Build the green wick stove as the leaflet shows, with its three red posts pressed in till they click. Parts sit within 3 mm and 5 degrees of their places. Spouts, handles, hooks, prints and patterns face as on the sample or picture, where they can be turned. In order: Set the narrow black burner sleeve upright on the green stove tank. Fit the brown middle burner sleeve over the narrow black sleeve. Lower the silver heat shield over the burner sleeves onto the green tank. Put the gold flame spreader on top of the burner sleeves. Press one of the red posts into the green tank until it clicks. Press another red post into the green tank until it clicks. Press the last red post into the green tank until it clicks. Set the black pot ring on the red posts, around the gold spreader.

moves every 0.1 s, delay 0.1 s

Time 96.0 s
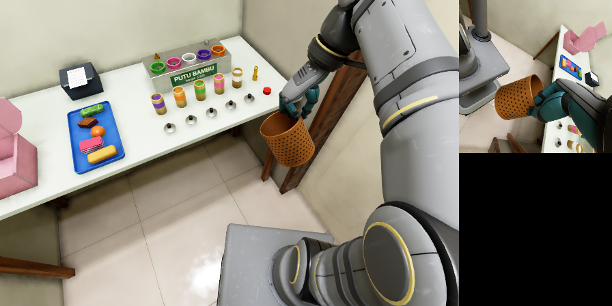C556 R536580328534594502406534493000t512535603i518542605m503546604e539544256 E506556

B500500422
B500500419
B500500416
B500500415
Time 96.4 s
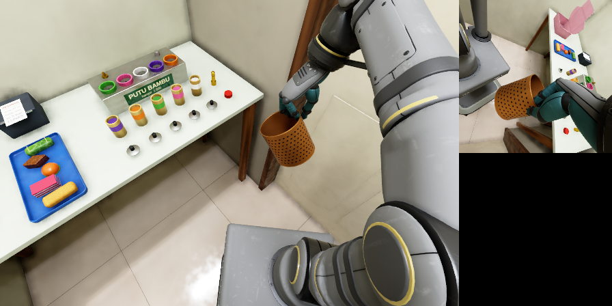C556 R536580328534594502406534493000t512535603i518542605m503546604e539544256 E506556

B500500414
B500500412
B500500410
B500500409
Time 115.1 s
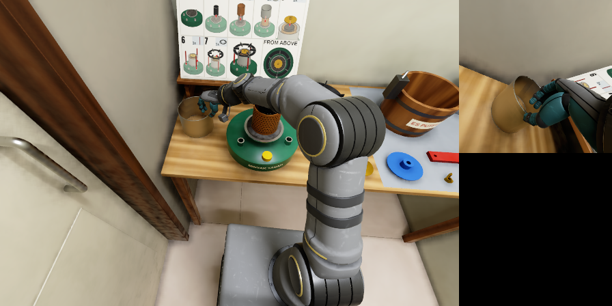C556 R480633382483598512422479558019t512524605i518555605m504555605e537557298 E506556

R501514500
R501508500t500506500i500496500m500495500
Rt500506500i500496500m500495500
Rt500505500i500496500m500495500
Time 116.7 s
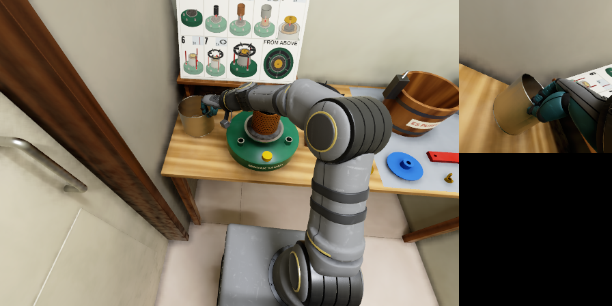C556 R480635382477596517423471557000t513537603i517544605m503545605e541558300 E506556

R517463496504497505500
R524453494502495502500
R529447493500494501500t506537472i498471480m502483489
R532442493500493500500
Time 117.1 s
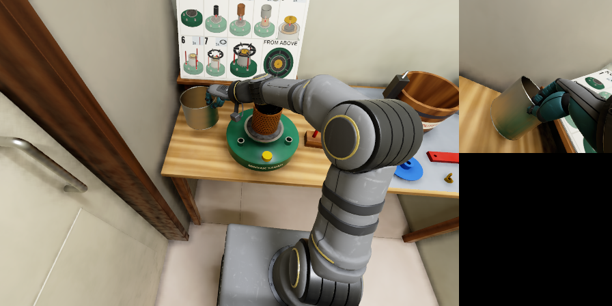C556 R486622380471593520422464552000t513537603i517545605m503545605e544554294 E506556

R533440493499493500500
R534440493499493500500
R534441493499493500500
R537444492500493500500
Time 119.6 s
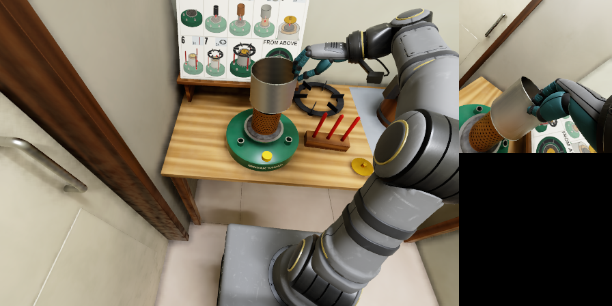C556 R543586366461591514413459526000t513537603i517545605m503545605e556550284 E506556

R501532497502501503500
R500542500
R500546500
R500544500
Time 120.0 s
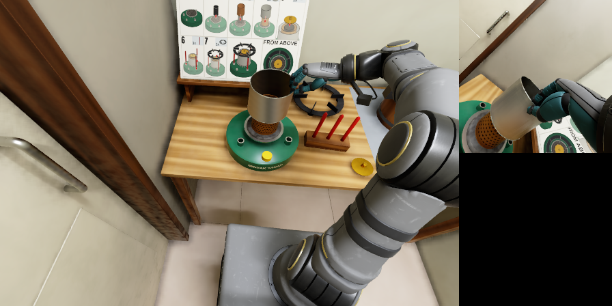C556 R543597365458589517415455526000t513537603i517545605m503545605e557550283 E506556

R500539499t504536475m501481487
R501530500
R501521500
R501514500
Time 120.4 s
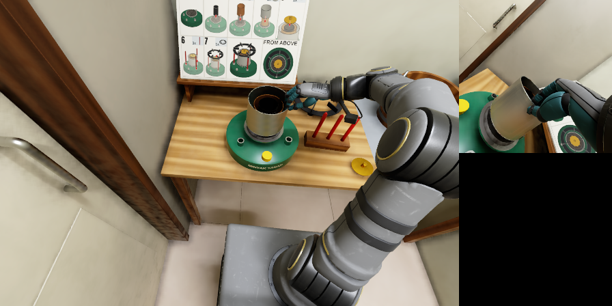C556 R543611365458589517415455526000t513537603i517545605m504545605e559552286 E506556

R500511500
R500511500
R500510500
R500507500
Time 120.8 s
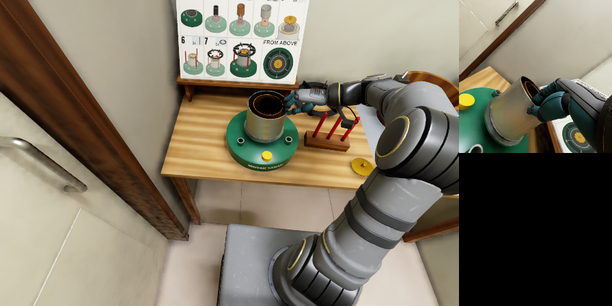C556 R543615365458589517415455526000t513537603i517545605m504544605e560553288 E506556

hold
hold
R501501500t502529483i498477486m500485490
R502501500t500511496i499492497m500495498
R503501500t500499500i500501500m500501500
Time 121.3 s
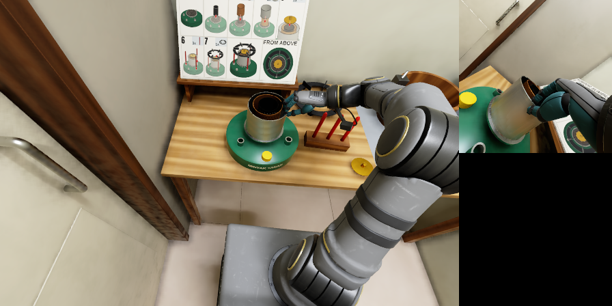C556 R544616365458589517415455526000t513537603i518545605m504545605e560553288 E506556

R503499500t500499500i500501500m500501500
R502492500t500498499i500501499m500501499
R501482500t500500499i500498499m500499499
R501470500t500497499i500502499m500502499
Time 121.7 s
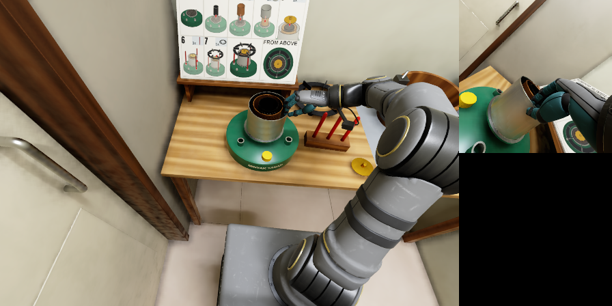C556 R544615365458589517415455525001t513534603i517548605m504547606e560553288 E506556

R502463499500502499500t500489501i500509500m500509499
R508462497499507497500t500486502i500511501m500512500
R517465494498513495500
R533475489497518494500i500504500
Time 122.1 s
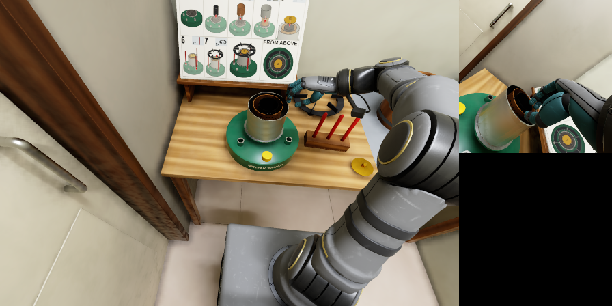C556 R546603364461590518415457530018t513525604i517556605m504556605e557550284 E506556

R546485485496520494500m499501500
R556493483495521494500
R559498482494521494500
R559504482494522494500
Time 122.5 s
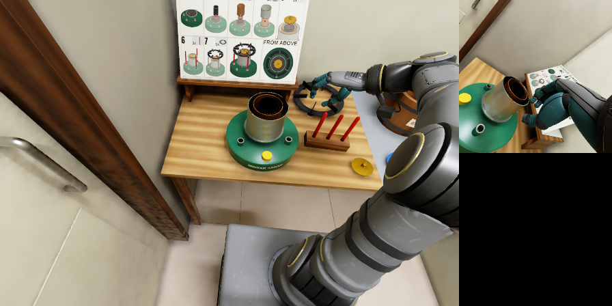C556 R559598360471593522421464549025t513521605i517558605m503558605e554547276 E506556

R556510483494522494500
R552519485494521494500
R547528487493521495500
R541539488492521495500
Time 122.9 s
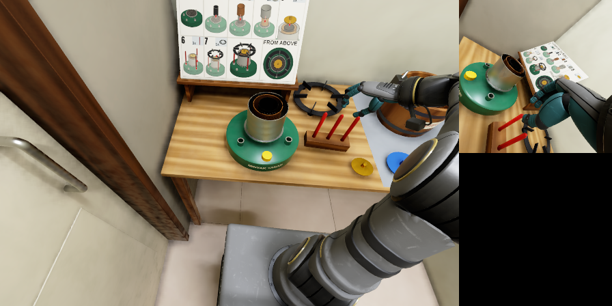C556 R582602353485597521437475573025t513521605i517558605m503558605e555546272 E506556

R537546489492521496500
R534551490492521496500
R534553491492521496500
R534553491492521497500
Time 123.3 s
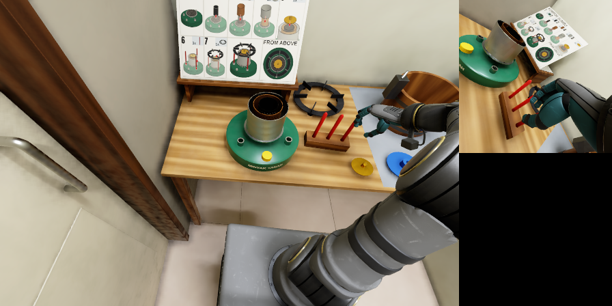C556 R596618349494599514457485589025t513521605i517558605m503558605e557547273 E506556

R534553491492521497500
R533551491492521498500
R530547492493519499500
R524536494494515499500
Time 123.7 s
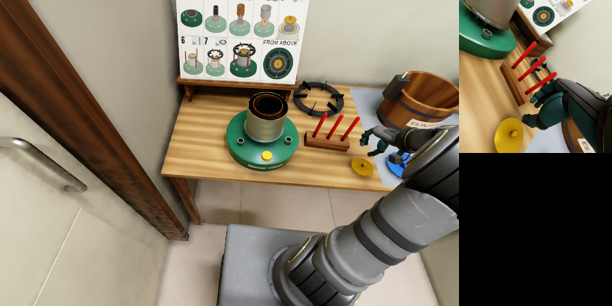C556 R607635346499600506478494597025t513521605i517558605m503558605e563550278 E506556

R517525496496510499500
R509513498498506499500
hold
hold
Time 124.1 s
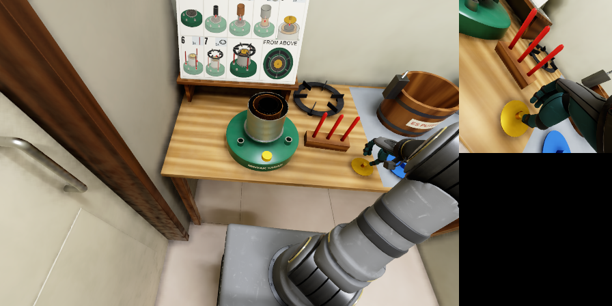C556 R614646344500600500493500600025t513521605i517558605m503558605e567553281 E506556

R500500501
hold
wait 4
R500505500
R500511500
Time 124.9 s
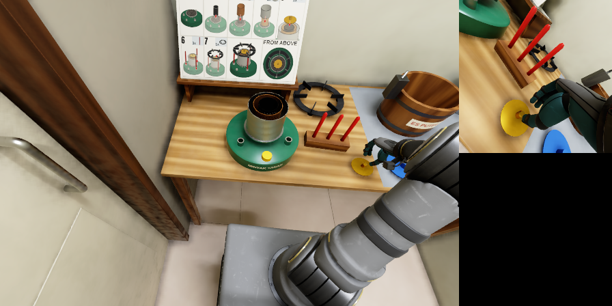C556 R614646344500600500494500600025t513521605i517558605m503558605e567553282 E506556

R500517500
R500519500t499504500i500498500m500497500
R500518500t499506500i500495500m500495500
R500515500
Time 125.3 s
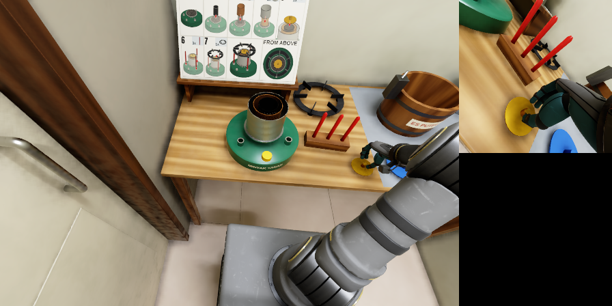C556 R614651344500600500494500600024t513521605i517558605m503558605e569555283 E506556

R500509500t500505500i500495500m500495500
Rt500505500i500495500m500495500
Rt500505500i500495500m500495500
Rt500505500i500495500m500495500
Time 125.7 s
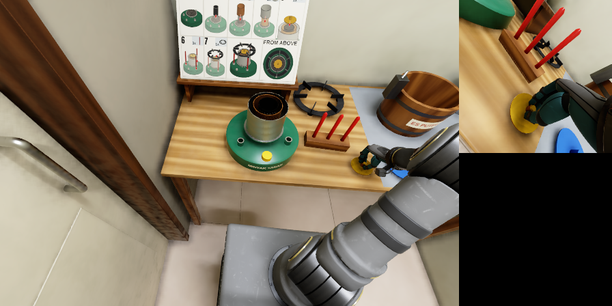C556 R614655344500600500494500600011t512528605i517552605m503551605e571556284 E506556

R500500501t500500499i501500500m500495500
Rm500495500
Rt501506499i500496499m500499500
Rt501511497i499493498m501500499
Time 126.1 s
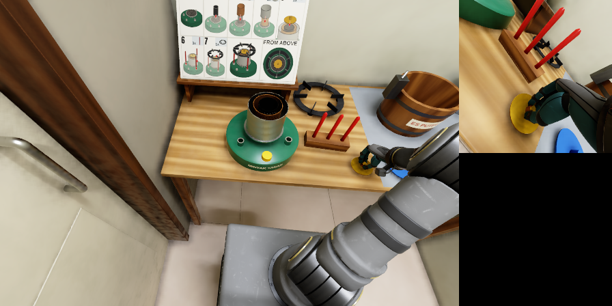C556 R614655344500600500494500600009t512527605i518551606m503546606e571556284 E506556

Rt501511498
Rt501510497m500499498
hold
Ri500494498m500497499
hold
Ri500493498
hold
R500501501
hold
Rt501510497
Rt501512497i499493498
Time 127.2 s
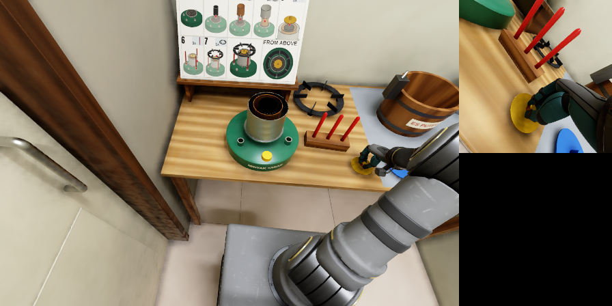C556 R614655344500600500494500600006t512529605i518549606m503547605e571556284 E506556

Rt501513496i499492497
R499496500
R498489500499499500500
R489479503499495500500
R476471507499490500500
R463465512500484500500
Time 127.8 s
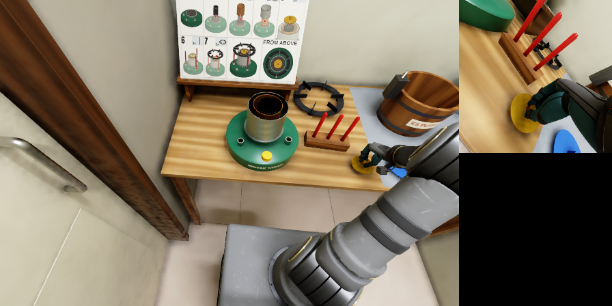C556 R613652344500600500492500600006t512530605i518549606m503548605e569555283 E506556

R455463515500481500500
R451462516500479501500
R449462516500479501500
R449461516500478501500
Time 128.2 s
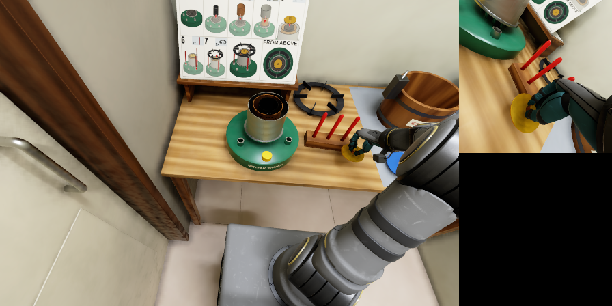C556 R598639349500600500471500596006t512530605i518549606m503548605e561550280 E506556

R449461517500478500500
R450461517500478500500
R450462517500479500500
R450462517500479501500
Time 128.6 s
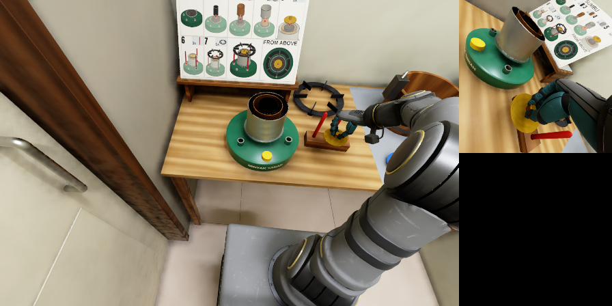C556 R580626355500600500447500585006t512530605i518549606m503548605e554547276 E506556

R450462517500479501500
R450462517500478501500
R449463517500478500500
R448467517500478500500
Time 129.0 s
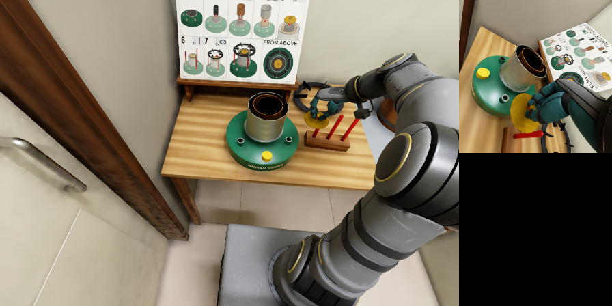C556 R562612360500600500426500568006t512530605i518549606m503548605e551547276 E506556

R446474518500478501500t503512496m500497498
R446484518500479501500
R446494518500480501500
R453501515500483500500
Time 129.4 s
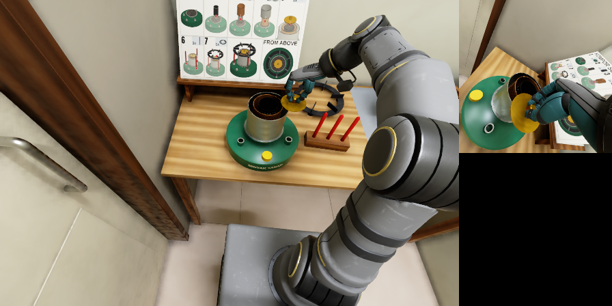C556 R545603366500600500412500548006t512530605i518550606m503548605e550548282 E506556

R465504511500487501500
R479503507500492501500
R490502504
hold
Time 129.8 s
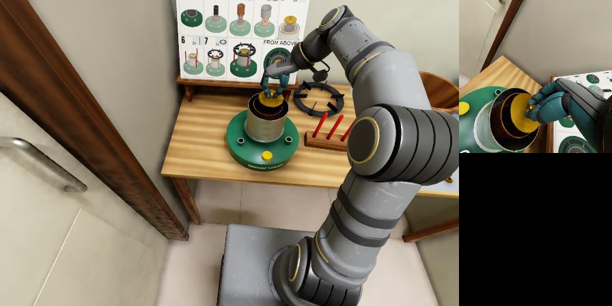C556 R529603371500600499404500529006t513530605i518550606m503547605e550551289 E506556

hold
hold
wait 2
R501499500t501511496i499491496m500498499
hold
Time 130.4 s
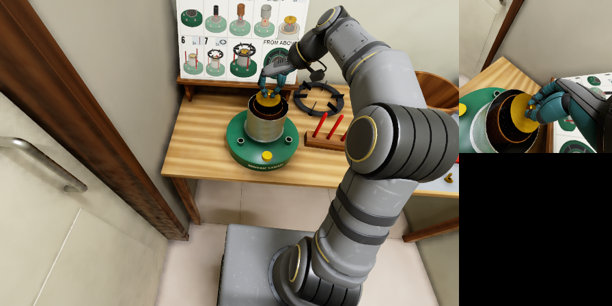C556 R528603371500600499404500528006t513530605i518550606m503547605e549551289 E506556

hold
R503502500498500501500
R505505500497500501500
R505509500496500502500
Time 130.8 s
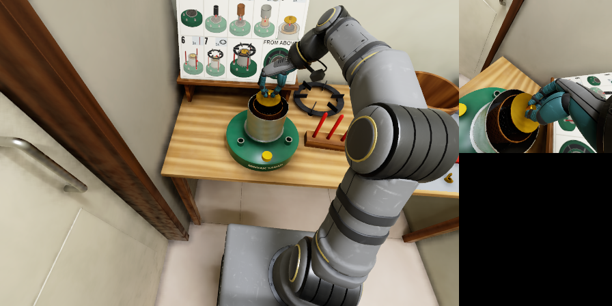C556 R528603371499600499404500528006t512530604i518550605m503547605e550551289 E506556

R503510500
R501511500
R501511500
hold
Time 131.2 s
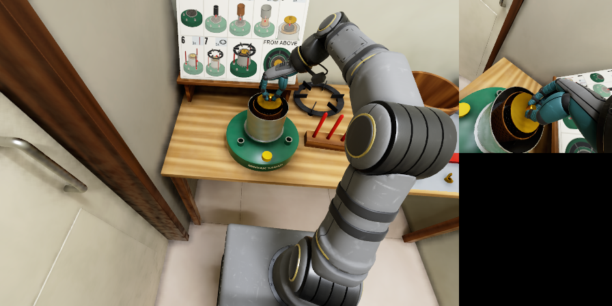C556 R529607371498600496404499528006t512530604i518550605m503547605e550553291 E506556

hold
hold
R500500500t501509498i499493498
Rt500503499i500498499m500499500
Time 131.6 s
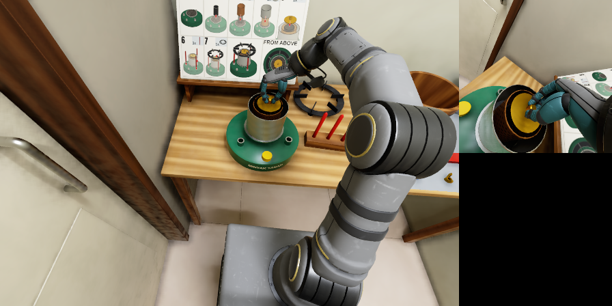C556 R529608371498600496404499528006t512530604i518550605m503547605e551553291 E506556

Rt500499500i500501500m500501500
R501499500t500499500i500501500m500502500
Rt500498500i500502500m500502500
Rt500498500i500502500m500503500
Rt500494500i500506500m500507500
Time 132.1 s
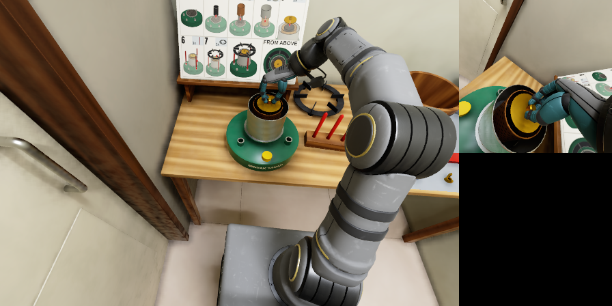C556 R529608371498600496404499528009t512528605i518552605m503549605e551553291 E506556

Rt500493500i500507500m500508500
Ri500505500
hold
hold
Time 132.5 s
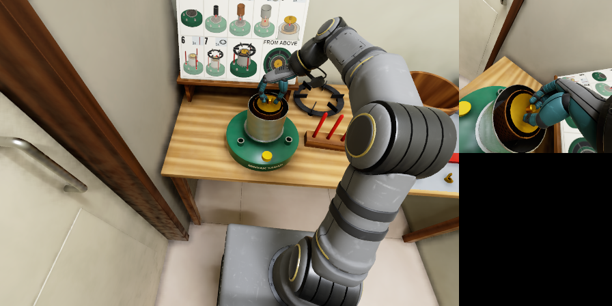C556 R529608371498600496404499528023t512522605i518558605m503556605e551553291 E506556

Rt501499500
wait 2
R500498500
R500492500
R500485500
R500474500500501500500
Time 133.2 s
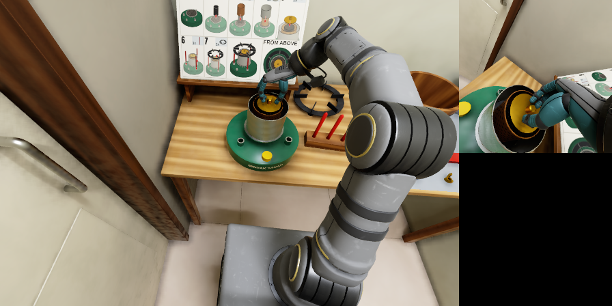C556 R529608371498600496404499528025t513521605i518558605m503558605e551553291 E506556

R503468500500502500500
R518469500500508500500
R536478500501514500500
R552487500501519499500
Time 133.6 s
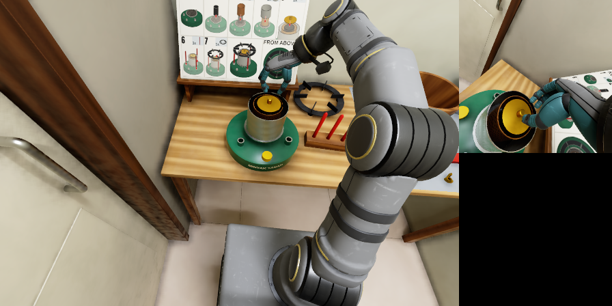C556 R531598371498600496405499531025t513521605i518558605m503558605e550552290 E506556

R561495500501521499500
R564501500501522499500
R563508500501522499500
R557517500501522498500
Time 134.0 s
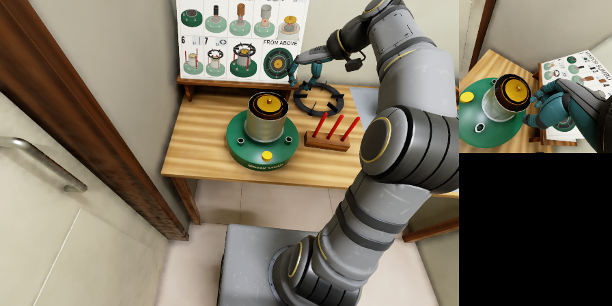C556 R550595371498600498416499554025t513520605i518558605m503558605e553550286 E506556

R551527500501521498500
R541538500501521498500
R532543500501519499500
R522537500500515499500
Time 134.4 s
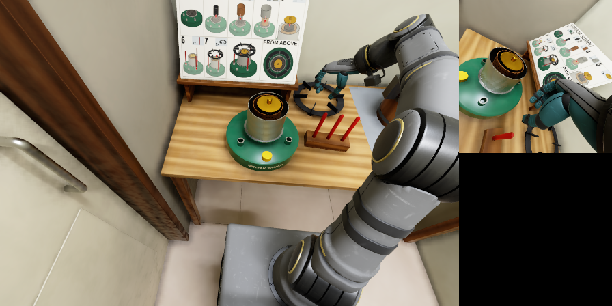C556 R567602371499600499430500572025t513520605i518558605m503558605e556550284 E506556

R514527500500510499500
R507515500
hold
R501502500
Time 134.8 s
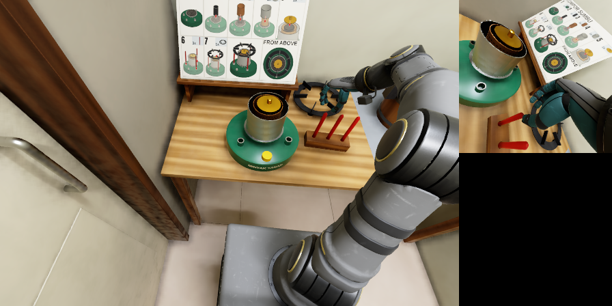C556 R575614371500600500444500583025t513520605i518558605m503558605e557550284 E506556

hold
hold
R501505501500501500500
R501512501
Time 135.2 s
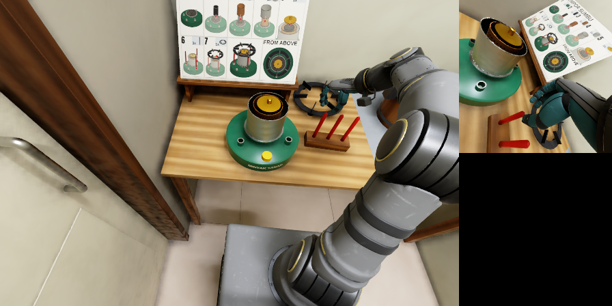C556 R576615371500600500444500583025t513520605i518558605m503558605e557550284 E506556

R500524501
R500532500t500504500i499497500m501498501
R500539500t500506500i499495500m501496501
R501541500t500505500i500495500m501495500
